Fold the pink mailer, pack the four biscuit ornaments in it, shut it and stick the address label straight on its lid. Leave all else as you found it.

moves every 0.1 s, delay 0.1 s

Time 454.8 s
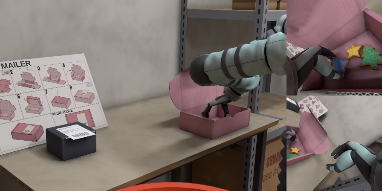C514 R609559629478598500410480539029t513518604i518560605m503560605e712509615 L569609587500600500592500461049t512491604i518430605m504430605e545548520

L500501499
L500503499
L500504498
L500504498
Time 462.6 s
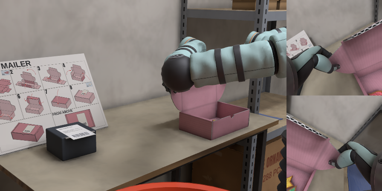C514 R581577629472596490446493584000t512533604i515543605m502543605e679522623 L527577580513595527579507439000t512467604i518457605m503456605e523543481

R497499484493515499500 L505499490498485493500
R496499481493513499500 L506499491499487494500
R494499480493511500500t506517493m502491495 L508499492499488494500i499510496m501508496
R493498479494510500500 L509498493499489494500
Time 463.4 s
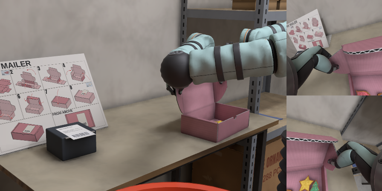C514 R577577615469594483482512598000t516534604i513546606m503541604e666521621 L531577572520594530596488474000t509466603i514456605m502455605e523541482

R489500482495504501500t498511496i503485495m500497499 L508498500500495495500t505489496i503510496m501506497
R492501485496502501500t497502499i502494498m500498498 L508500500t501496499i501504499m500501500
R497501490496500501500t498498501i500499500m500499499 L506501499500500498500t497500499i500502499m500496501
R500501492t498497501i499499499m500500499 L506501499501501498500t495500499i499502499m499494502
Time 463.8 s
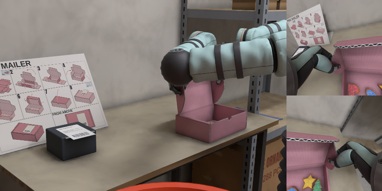C514 R574577610468593482489515598000t518535603i513550607m503543605e660520619 L533576572522593531597484480000t514467604i515452606m503458604e523540483

R500501493497498502500i500497499m500498499 L506501499501501498500t496499499i500504499m500497501
R499500493t499499500i500497499m500499499 L507501500t497499500i500503499m500498501
R497500491t498499499i500499498m500501499 L508500501t498502500i500501499m500496500
R496499490t497493499i500507498m500509499 L509500502t499510500i501493498m500490500
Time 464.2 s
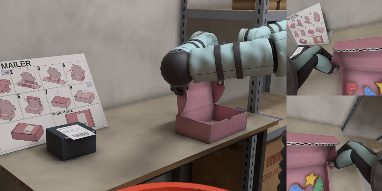C514 R574577608467592480488517598006t518530604i512552607m503545605e661520620 L535576571523592531596482480005t511469604i513450607m503453606e523540482

R497499491t495498499i503499496m501505499 L508500502t500505500i502500498m500497500
R501500499500497501500t495492500i504501495m500508500 L501500498501503500500t501510501i504496498m500494500
R507500506501495501500t497493500i504499496 L494500494501505501500t502505501m501497500
R509499510502493502500t498490500i505503497m500507501e516501505 L490500493501507502500t501506501i503493499m501493500
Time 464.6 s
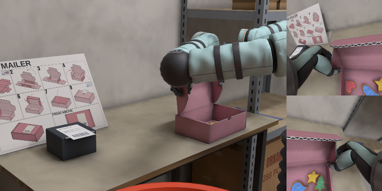C514 R574577607467592479485517597019t513524604i515558603m503553604e660520619 L535577571524592531596483478020t511478604i515445604m502446606e523540482

R509499512502492502500t500494500 L488499494502508502500t501502500i503495499m501496500
R507500514502492502500t500499501i504503501 L487500495503508502500i504495500m500497500
R504500513503492502500i502501502m500502500 L487500497503508503500i502499501
R502500508502495501500i499499503 L492500498i499501502
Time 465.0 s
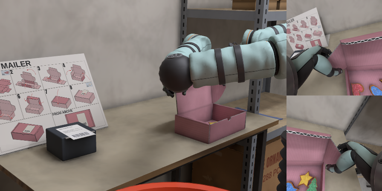C514 R577577613467592478474513596030t512518604i520562602m503559605e668521622 L530577569525592531593487466029t512481605i519438604m503441606e522542475

hold
Ri498498501 L500499499
hold
R504498499t500499500i499500501m500501500 L501498497t500501500m500499500
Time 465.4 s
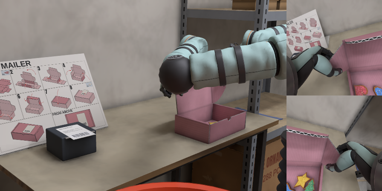C514 R577578614467592478471512595029t512519605i518560605m503560605e670522622 L528577568524592531592488464028t512481604i518440606m503441606e522542473

R515497498 L502497486
R524496497500499501500t500498500i500502500m500502500 L502496477500501500500t500503500i500498500m500497500
R517497500501493501500 L499497483501507501500t500502500
R506500505502487501500 L494500495501513502500t500502500
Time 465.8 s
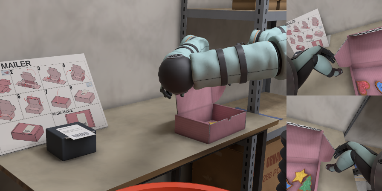C514 R584577614467592478468511594031t512517605i518561605m503561605e675521623 L528577562525592531592488461031t512482604i518439606m503439606e521541468

R498502510503484501500t500498500i500502500m500502500 L490502503501516503500t500502500i500498500m500498500
R494503511503482501500i500502500 L490502507502518503500t500502500
R494502511503481501500t500497500i500503500m500503500 L490503507502519503500t500503500i500498500m500497500
R495502510503482502500i500502500m500502500 L491502506502518503500
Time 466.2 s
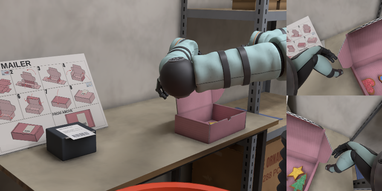C514 R582578618472592474445507583035t512516605i518563605m503563605e680523623 L524578564528592526579493439035t512484604i518437606m503437606e521542463

R495502510503482502500t500497500i500503500m500503500 L491501506502518503500t501503500i500497500m500497500
R494501510503482502500i500501500m500501500 L491501507502518503500t501501500i500499500m500499500
R491501508503485502500 L493502510502515503500i500499500
R488502505502489502500t501503500i500497500m500497500 L496502513502511502500t500497500i500503500m500503500
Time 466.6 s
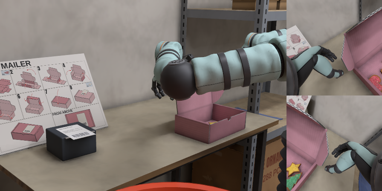C514 R579580623477593471425502566040t512513605i518566605m503566605e681525623 L520580567531593520560498420040t513487604i518434606m503434606e522544464

R485501503501494502500t501505500i500498500m500499500 L499501516502506502500t500494499i500504499m500503499
R484500501501497502500t501511498i500494499m500497499 L500500516502503502500t500498500i500502500
R490500500t500503500i500498500m500499500 L501499510t500495499i500504499m500503499
R498499499t500498500m500499500 Lt500501500i500499500m500501500
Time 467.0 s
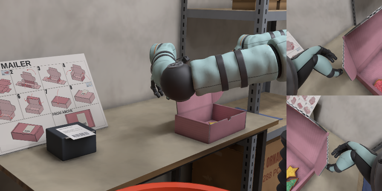C514 R573581624478593471419499559030t513520604i518562605m503563605e676528623 L519581574531593520552501415033t513483604i518437605m503437605e522546470

Ri500502501 Li500499500
Ri500501500
hold
hold
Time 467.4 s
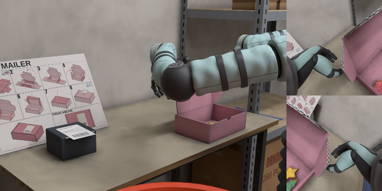C514 R572581624477593471419499559034t513516604i518563605m503563605e675528623 L519581574530593520552501415034t513483604i518437605m503438605e522546471

hold
L501498500
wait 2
R501498495502498502500 L509498497501500501500t500502500i500499500m500498500
R501497490503497503500t500499500 L516498496502500501500t500503500i500498500m500497500
R501497488502497503500 L517498496502500501500
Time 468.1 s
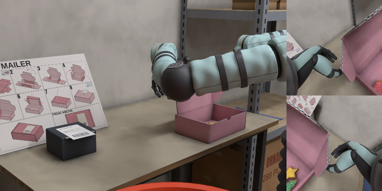C514 R572581623477593472418497558034t513516604i518563605m503563605e675528623 L520580574530593521552502415034t513484604i518437605m503437605e522546471

R500498488501497502500t500497500i500503500m500503500e498499500 L516497497502500501500t500503500i500498500m500498500
R498498487499496501500t500497500 L514497500502501499500i500498500
R496498486496496501500t500497500 L512498502502503497500t500503501i500498500m500498500
R495499486494495502500t500497500i500502500m500502500 L512499504502505495500
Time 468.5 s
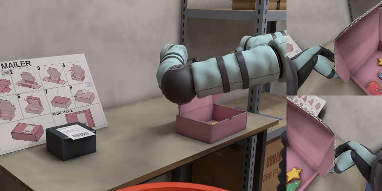C514 R572580618475593472416494553038t512514604i518565605m503565605e676528623 L527580573529593524552505415040t512487604i518435605m503434605e523548469

R494499486493495503500t501499500i500499500m500499500 L513499506503505493500t501499500i500501500m501500500
R493499487492502502500t501500500i500499500 L513499507502498491500t502492500i500504500m500502500
R493499489491509501500t501503500i500498500m500498500 L512500508501491491500t502486498i500508499m500505499
R494500492493509500500t501503500 L508500507500491493500t502481496i499511498m500506499
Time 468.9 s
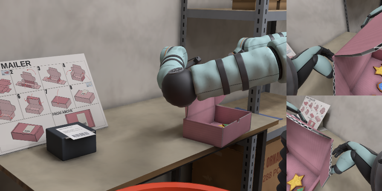C514 R569580613474589462413496550041t512512604i518565605m503566605e674530622 L531580576538589525548504412042t512488604i518434605m504433605e523550470

R495500495495507500500t501509499i500495499m500498499 L504500504500493495500t501484496i499510498m500507499
R496500497496506500500t502515497i500490498m500495499 L503499504499494496500t499505501i500499501m500502501
R496500498497506499500t502515497i500490498m500494499 L503499504499494497500t499506503i500498502
R497499499498507498500t501516496i499490498m500493499 L502500503498493498500t500499500i500502500m500501500
